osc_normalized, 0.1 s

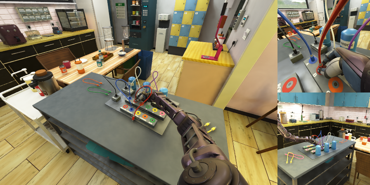R 616 -403 51, 46 57 -69, 76 -65 -2, 1, tips 15 30 104, 14 50 106, 6 38 53, -8 36 46, -19 35 43. Base. Head -37 38. Camera 118 -53 595, 63 -47 -62, -60 -80 0

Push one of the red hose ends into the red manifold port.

[0.000, 0.000, 0.000, 0.000, 0.000, 0.000, 1.00, 0.000, 0.000, 0.000, 0.000, 0.000, 0.000, 0.000, 0.000, 0.000, 0.000, 0.000, 0.000, 0.000, 0.000, 0.000, 0.000, 0.000, 0.000, 0.000, 0.000]
